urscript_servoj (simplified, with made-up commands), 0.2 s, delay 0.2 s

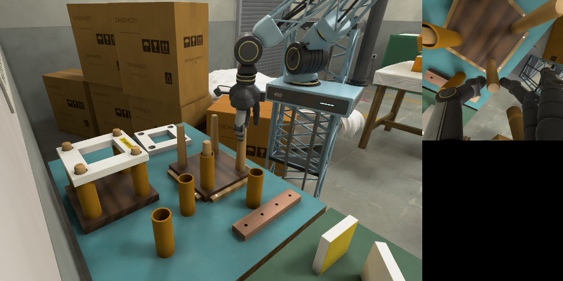R joints -56 43 -75 133 55 52 105, 500 -38 1075, -5 -2 -100, -95 -31 5, 27, tips 0 -26 175, 30 105 172, 0 25 178, -30 95 175. Torso joints 629. Base. Camera 1185 343 1453, -70 -53 -47, -60 80 0
servoj([-0.9765, 0.7559, -1.3036, 2.3232, 0.9517, 0.9007, 1.8371])
rq_move(209)
set_thumb([0.000, -0.026, 0.175])
set_index([0.030, 0.105, 0.172])
set_middle([0.000, 0.025, 0.178])
set_ring([-0.030, 0.095, 0.175])
set_torso([0.629])
set_base([0.000, 0.000, 0.0000])

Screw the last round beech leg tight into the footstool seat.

servoj([-0.9412, 0.5918, -1.1786, 2.3445, 0.7810, 0.7170, 1.1846])
rq_move(192)
set_thumb([0.000, -0.032, 0.176])
set_index([0.030, 0.123, 0.159])
set_middle([0.000, 0.029, 0.177])
set_ring([-0.030, 0.121, 0.160])
set_torso([0.628])
